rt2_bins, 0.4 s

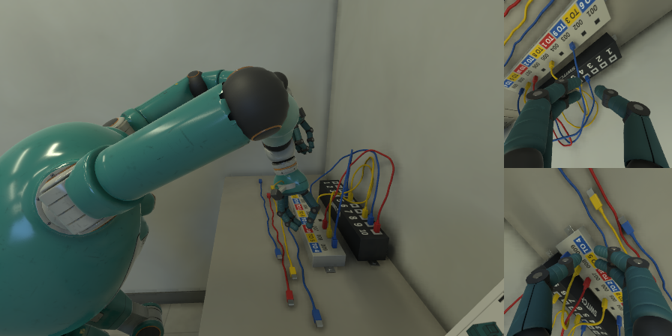R 539 -164 105, 25 -18 -95, -62 73 -30, 18, tips 0 -18 145, 12 17 146, -12 17 147. L 687 86 231, 43 -20 -88, 78 57 25, 19, tips 0 18 146, 12 -18 147, -12 -18 147. Base. Camera 226 -723 479, 29 90 -33, 95 -31 -1

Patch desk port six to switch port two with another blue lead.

0 118 141 122 105 170 158 218 128 128 128 128 128 128 128 128 128 120 179 101 170 149 98 217 128 128 128 128 128 128 128 128 128 128 128 128
